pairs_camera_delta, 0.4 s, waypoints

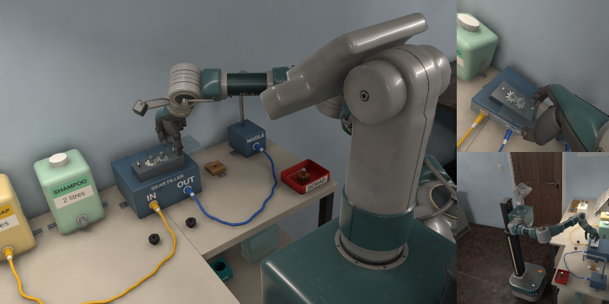R -142 -16 1013, 8 84 54, -54 -42 73, 51, tips 15 14 124, 24 80 125, 7 80 125, -11 42 56, -22 41 51. Base. Camera 1491, -7 -84 -54

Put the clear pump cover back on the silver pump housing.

position x=-47 y=+3 z=+12 rotation rx=+0.3 ry=-0.2 rz=+0.3 grip=-15 thumb thumb_x=+2 thumb_y=+21 thumb_z=-4 index index_x=-1 index_y=-12 index_z=-2 middle middle_x=+0 middle_y=-9 middle_z=-2 ring ring_x=+0 ring_y=+0 ring_z=+0 little little_x=+0 little_y=+0 little_z=+0 | base forward=+0 left=+0 turn_left=+0.0
